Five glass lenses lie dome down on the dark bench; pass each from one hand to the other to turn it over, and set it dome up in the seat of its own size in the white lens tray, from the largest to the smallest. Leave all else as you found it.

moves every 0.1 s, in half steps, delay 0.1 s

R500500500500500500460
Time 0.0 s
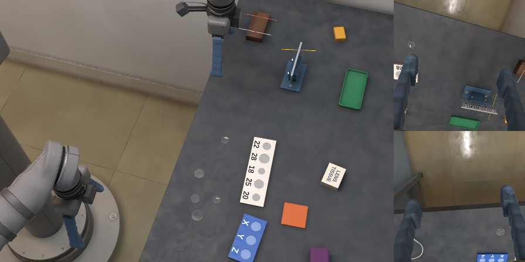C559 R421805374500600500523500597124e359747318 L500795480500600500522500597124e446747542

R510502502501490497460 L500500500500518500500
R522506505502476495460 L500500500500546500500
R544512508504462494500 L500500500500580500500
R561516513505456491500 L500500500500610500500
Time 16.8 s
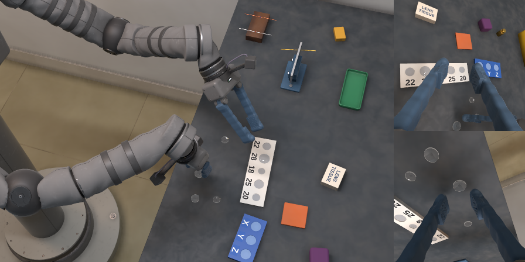C559 R483831418515597521419500559035e395771375 L517801423547567443454463419035e429801503

hold
hold
hold
R503516505500500500494
R507532510
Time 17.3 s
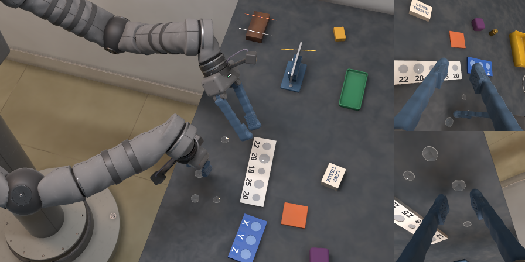C559 R483831418515597521419500559035e395771375 L516799423545566440455458421035e429801504

R507544514
R507544510
R503534507
R503526501
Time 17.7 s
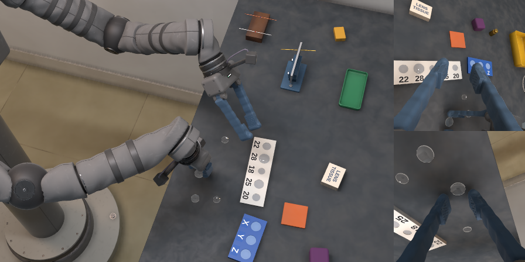C559 R484837420515597521419500558029e395772380 L516799423545566440455459421035e429801504

R500516500
R500510500
hold
hold
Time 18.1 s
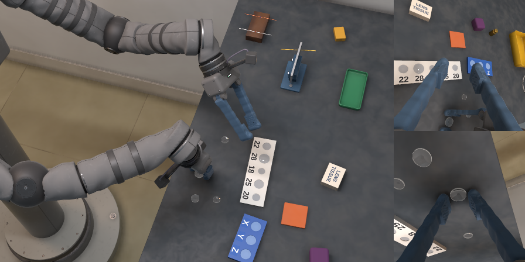C559 R484841420515597521419500559029e395773381 L516799423545566440455459421035e429801504

R500502500500500500490
R500502500500500500490
R500502500500500500490
R500502500500500500495
hold
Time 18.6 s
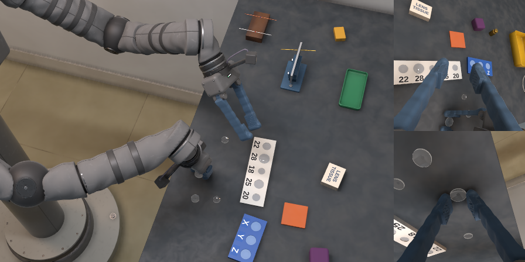C559 R484841420515597521419500559023e395773381 L516799423545566440455458421035e429801504

hold
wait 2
R501490502514500491500 L498500501495500503500
R501474502526500481500 L496500502490500507500e493508499
R503454496536500474500 L492500502478502515500e488512503
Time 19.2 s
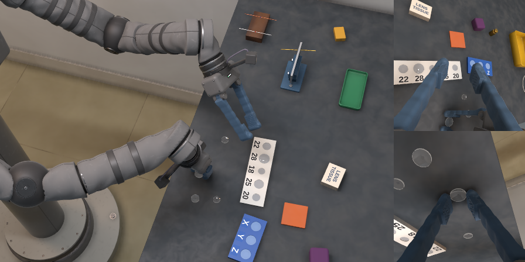C559 R484841420516596522419500558023e395774380 L516799423545566439455458421035e429801504

R504438494540500472500 L487498502467502520500e486516507
R506430493542500471500 L484498508461502525500e480520514
R506428490542500471500e449536429 L478498510457502527500
R509428487542500471500 L474498510457504527500
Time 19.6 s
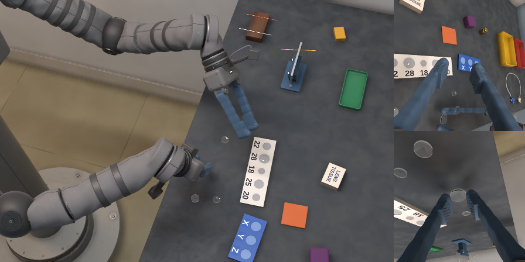C559 R485832420530586541419500559023e387781365 L514799424538560429460442429035e427803505

R512428488542500471500 L468498513457504525500
R514430487542500471500 L465498514457504525500
R515430484541500470500 L462498514457504527500
R516432483541500470500 L460498510457504527500
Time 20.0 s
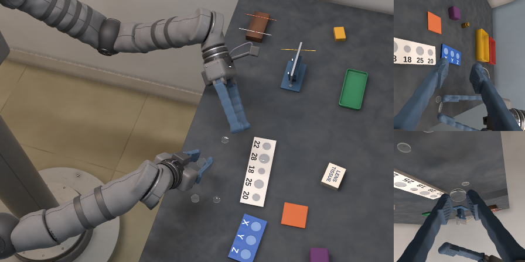C559 R486820418543568560419500559023e379787357 L509798426528545415469421447035e422808508

R518434482542500471500 L461496505457504527500
R520434482542500471500 L461494496457502527500e456532487
R523434483542502471500 L467494487457502527500
R524436484541502470500 L476494478457504527500
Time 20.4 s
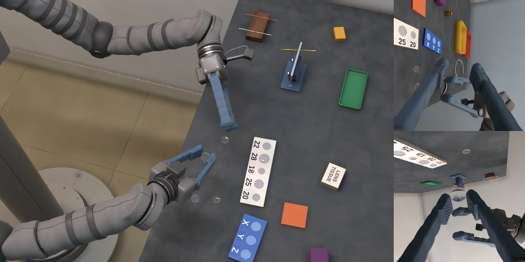C559 R489808415553544573419500559023e373793356 L502798427521527406482407469035e415813510

R527438487541502470500 L487494477457504525500
R532440494541500470500 L494494478457504525500
R534446497540500472500 L498494481459502526500
R529460504540500472500 L500494487466502521500
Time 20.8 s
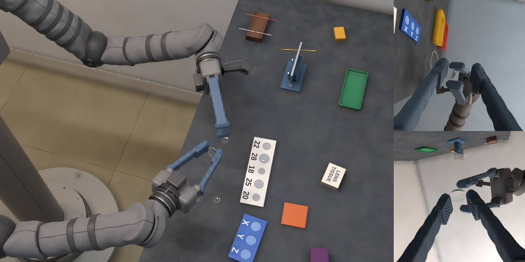C559 R494798413558516580419500559023e373797362 L499797423516506401497400494035e410817504

R520476508538502473500 L501496493476502516500
R510490506528502480500 L500498496
R504496505
hold
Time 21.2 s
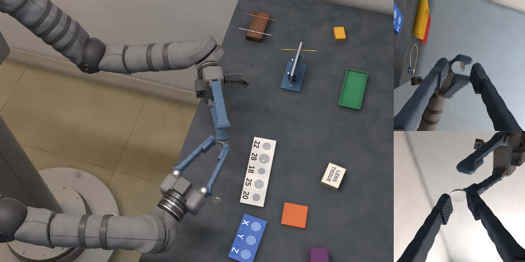C559 R498792414559490580419500559023e377798372 L499796422515491402507401510035e408817500

hold
hold
L504496476498500501500
L508494456
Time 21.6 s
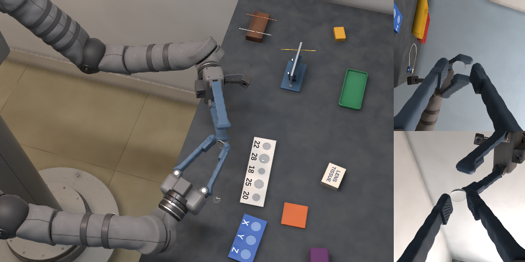C559 R498792414559487580419500559023e377799373 L499796421515491402508401510035e408817500

L508494447
L507496459498498501500
L504498476
hold
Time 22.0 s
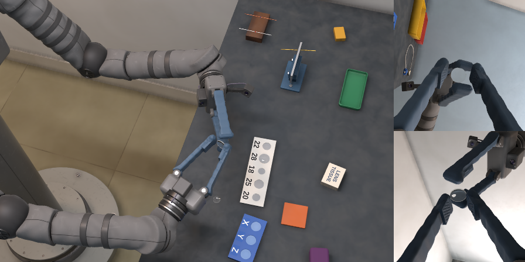C559 R498792414559487580419500559023e377799373 L500795414515490402508401512035e410816495

L502498495500500500500
L500500500
L500500500500500500486
hold
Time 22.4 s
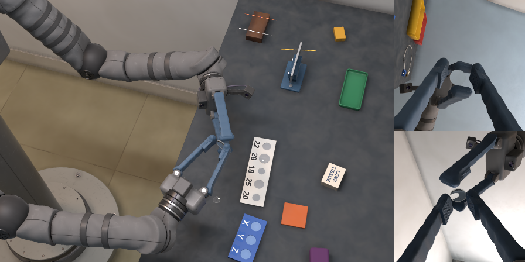C559 R498792414559487580419500559023e377799373 L501795413516489402508401512035e410816494

hold
hold
hold
hold
hold
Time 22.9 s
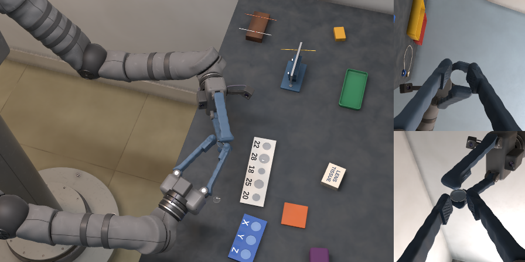C559 R498792414559487580419500559024e377799373 L501795413516489402508401512024e410816494

hold
R500500500500500500510
R500500500500500500509
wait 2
L502502504
R499500498 L506504508
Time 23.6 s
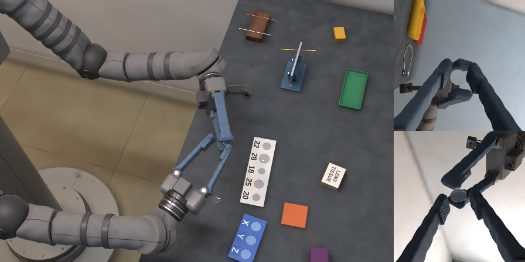C559 R498792414559487580419500559033e377799373 L501795413516489402508401512024e410816494

R497500495498500501500 L509512514508500494500
R493500490494500505500 L511520519520500486500
R490502485485500510500 L509528520532500478500
R485504483477500517500 L509532520539500475500
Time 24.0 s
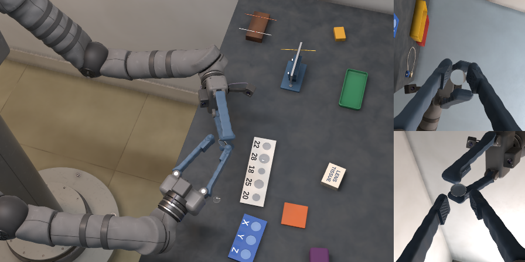C559 R497792413559488580419500559033e376799372 L502796415516493401506400508024e411815496

R483508477468500522500 L506534517540500472500e514494524
R477512475464500526500 L504536514540500472500
R475518470462498527500 L503538512540498472500
R471526467462498527500 L504538509540498472500
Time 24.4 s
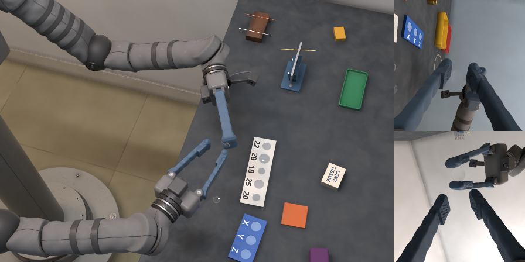C559 R495793410559508580420500559033e373798363 L503802418516512402490401486024e414814500

R469532468462498527500 L504540509540498472500
R468540469462500527500 L503540507540500472500
R468546471462500527500 L503540507541500474500
R469552473462500527500 L503540505541500474500e500500504
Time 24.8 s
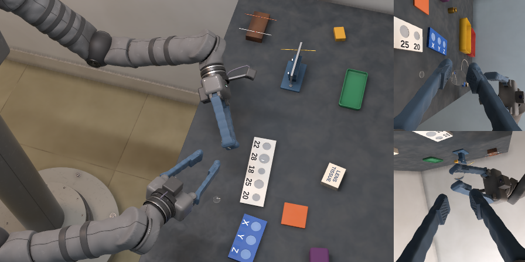C559 R490798404556534576419500559033e372792352 L504808419521531407474410464024e414814503

R471556476463498529500 L504540505540498472500
R473558480463498529500 L504540503540498472500
R474558483463500529500 L505540502542498471500
R478556486462500527500 L504540500540500472500
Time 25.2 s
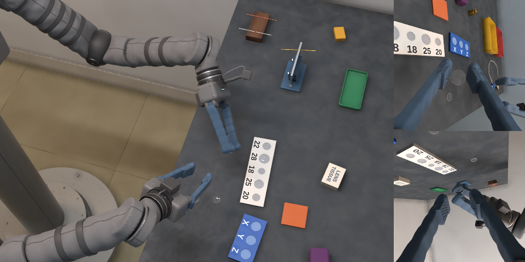C559 R485807400548558566419500559033e372786346 L504815420528548417461426445024e414814504

R481552489462500527500 L505540497540500472500e496502491
R485550492462498527500 L507540497540500472500e493504486
R488544493462500527500 L509538496540498472500
R490538494462500527500 L511538495540498472500
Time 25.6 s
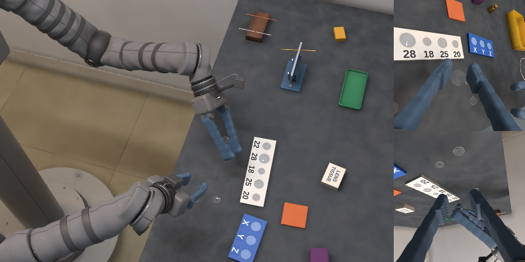C559 R481816398537578551419500559033e377780346 L505822420537561430451448430024e414814503

R491530495462500527500 L512536492540498472500
R494526496462500527500 L515536489540498472500
R496520495465500525500 L515530489540498472500e499498474
R498512496474500519500 L513522490540500472500e498498472
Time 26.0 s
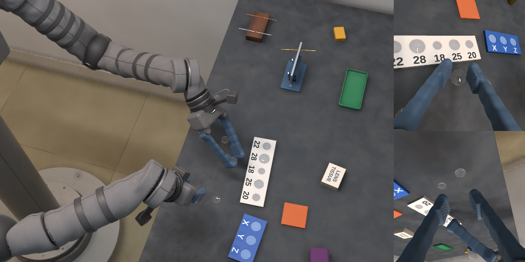C559 R480822397524591533419500559033e385772352 L507829419548569445445475420024e413814500

R499506498484500512500 L507512492534500477500
L504506494522500485500
R500500500496500502500 L502502499
R500500500
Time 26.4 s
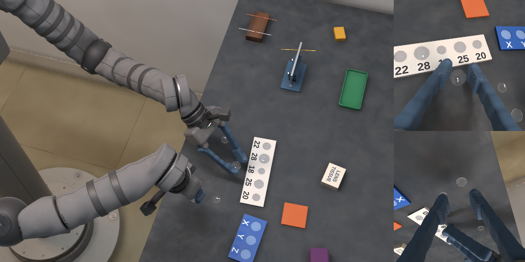C559 R479824397515596522419500559033e390767358 L509831417558571459443499418024e413814496

hold
hold
L506502495
L516502488
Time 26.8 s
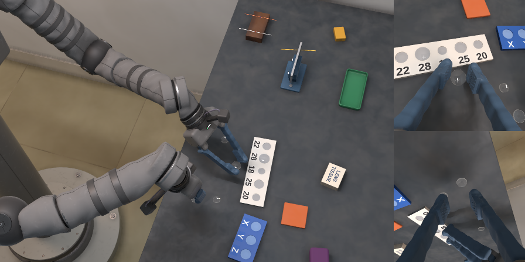C559 R479824397515597521419500559033e390767358 L509832417558571460443500418024e413814496

L535506477
L552510464
L562514457
L562520457
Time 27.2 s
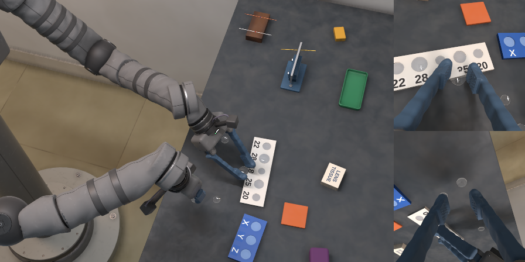C559 R479824397515597521419500559033e390767358 L515833413558571460443500418024e417811493

L549520468
L533520480
L517514490
L505510496
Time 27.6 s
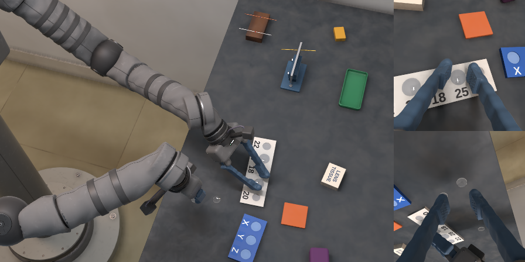C559 R479824397515597521419500559033e390767358 L523836408558571460444500417024e423805488

L501504497
L500502500
hold
hold
L500500500
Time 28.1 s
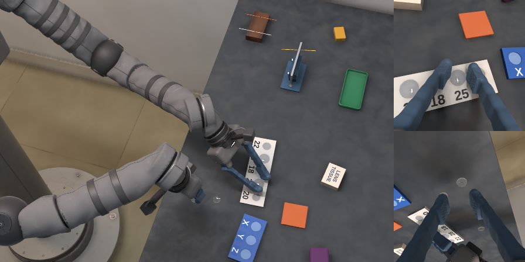C559 R479824397515597521419500559033e390767358 L523837407558571460443500418024e423805487

hold
L500500500500500500510
L500500500500500500504
hold
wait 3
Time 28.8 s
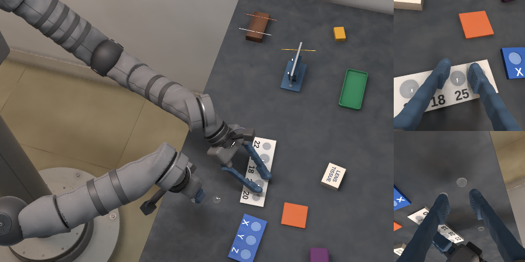C559 R479824397515597521419500559033e390767358 L523837407558571460443500418028e423805487

hold
R501502502 L498484501e497502495
R500506504 L497464504498500501500e498500496
R501512506 L488428512492500506500e502500504
R502518508 L481398525485500511500e504500514
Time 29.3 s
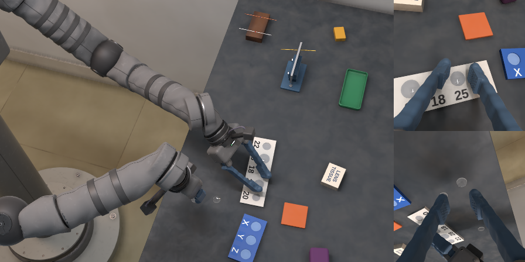C559 R479824397515597521419500559033e390767358 L523835407558571460443500418028e423805487

R503524512 L470378539475500516500e504502522
R502526514 L461374547468500522504e504502527
R502526513 L454380557465500525500e504504531
R502524510 L451388561465502525500e505502533
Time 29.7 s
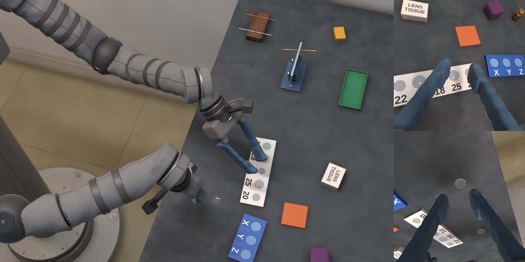C559 R480828399515597521419500559033e390769360 L519817413553570451444485418028e423805490

R502520508 L458410551469502523500e505502529
L467438538474502519500e504500522
R502506504 L482466522483502515500e502500513
R501502502 Le501500506
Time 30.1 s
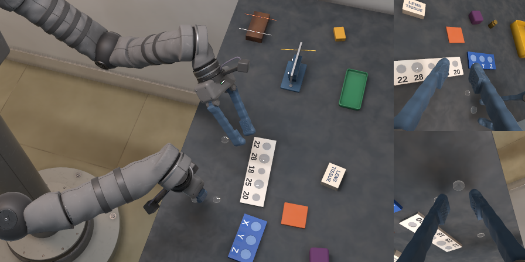C559 R480831400515597521419500559033e390770362 L512801421544566439447463423032e424806495

hold
hold
L500500500500500500500
hold
R504508503500500500493
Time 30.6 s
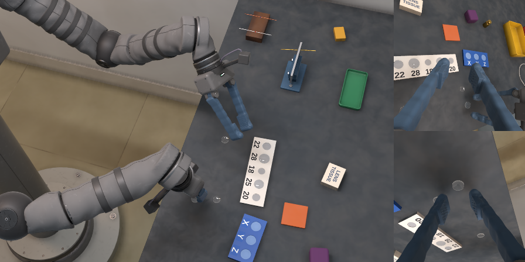C559 R480832401515597521419500559033e391770362 L511799423541565436448458425032e424806496

R506524508
R508538512
R507544510
R505540506
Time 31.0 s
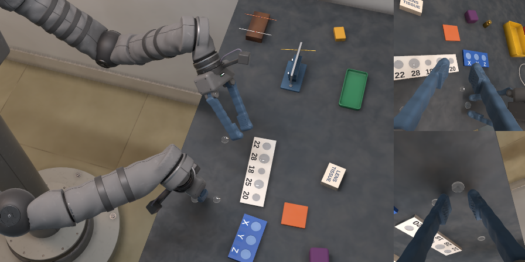C559 R481836402515597521419500559026e391771364 L511799423541565436448459425032e424806496

R503532505
R503522501
R501512502
R500506500
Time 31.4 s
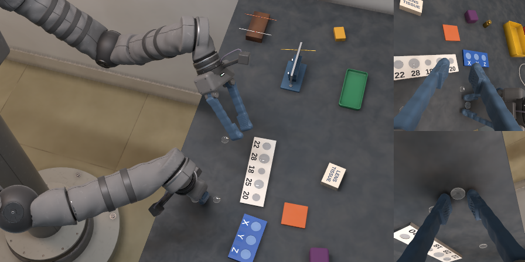C559 R482841403515597521419500559026e391773367 L511799423541565436448459425032e424806496

hold
hold
R500504500500500500490
hold
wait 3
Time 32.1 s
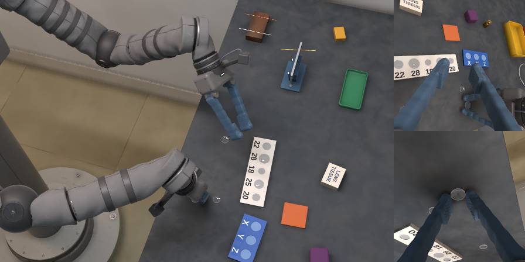C559 R482841403515597521419500559020e391774367 L510799423541565436448459425032e424806496

hold
hold
R500502500500500500506
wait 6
R500490500514500491500 L500500500495500504500
R500474500526500481500 L498500501490500507500
R503452501536500474500 L495500503478500515500
R505434502542500471500e445530422 L491500504468500522500
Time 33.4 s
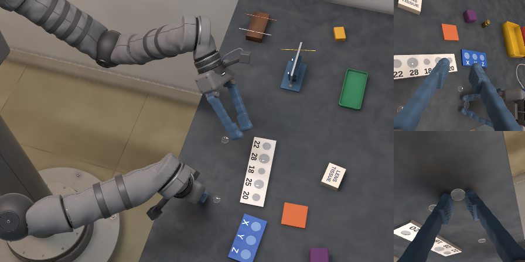C559 R482839403521594529419500559020e389776363 L510799423539564434449455427032e424806496

R510426506542500471500 L489500510462500527500
R512424506542500471500 L485498511460502528500
R513424509542500471500 L482498513458502529500e480518509
R516424510541500470500 L479498517458502529500
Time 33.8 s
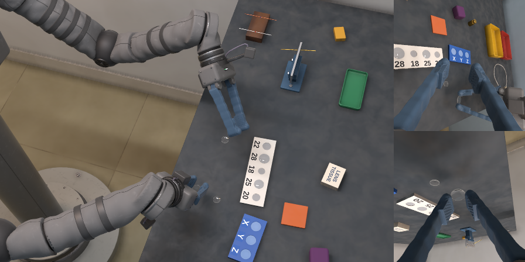C559 R483827404536580549419500559020e380780352 L508798424530553421458433439032e422808498

R519426511541500470500 L477498517458500529500
R519428513541500470500 L474498519460500528500
R523430516542500471500 L473498517458500529500
R524432518540500472500 L471496514458502529500e468524502
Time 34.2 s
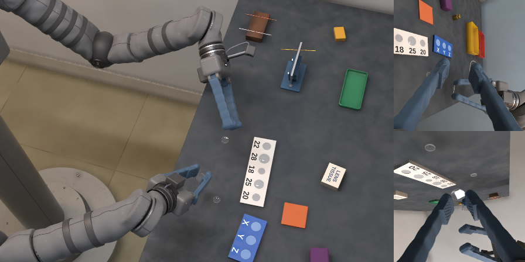C559 R486814406548559565419501559020e374786349 L504798427523537410470415457032e417811500

R527434520540500472500 L474494501458502529500
R528436522539502470500 L480494490458502529500
R531438523541502470500 L487494482460502528500
R533442527541502470500 L492494479460502528500
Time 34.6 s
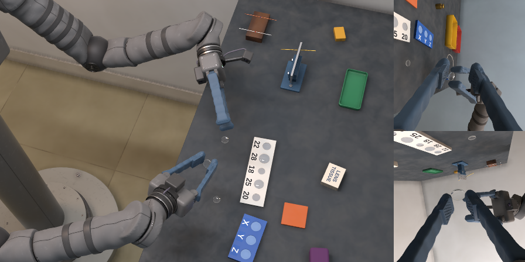C559 R491803409555534576419500559020e372792353 L500797427517518403486403480032e412815500

R536446529542500471500 L498492481458500529500
R535452532542500471500 L501494484460500528500
R529466528542502471500 L502496490468500522500
R519480522538502473500 L502498495476500516500
